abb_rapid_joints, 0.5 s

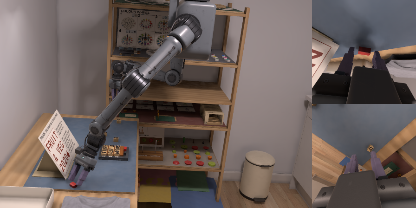R joints -2 -8 16 103 -38 -101 -35, 400 -268 201, 0 0 -100, 82 -57 0, 33. L joints 46 36 -104 56 -22 -41 -25, 490 436 38, 37 44 -82, -77 64 0, 46. Torso joints 761. Base. Camera 162 1800 920, -1 -94 -33, -100 -2 8
T_ROB_R: MoveAbsJ [-2.3,-7.5,16.5,102.6,-38.0,-100.8,-34.6], vmax, fine, tool0;
T_ROB_R: g_MoveTo 32.9;
T_ROB_L: MoveAbsJ [45.6,36.1,-104.5,55.9,-22.2,-40.8,-25.2], vmax, fine, tool0;
T_ROB_L: g_MoveTo 45.9;
Set_torso [760.6];
Set_base [0.0,0.0,0.0];

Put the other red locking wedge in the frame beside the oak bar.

T_ROB_L: MoveAbsJ [45.0,35.0,-104.6,53.9,-21.4,-40.0,-25.5], vmax, fine, tool0;
T_ROB_L: g_MoveTo 20.9;
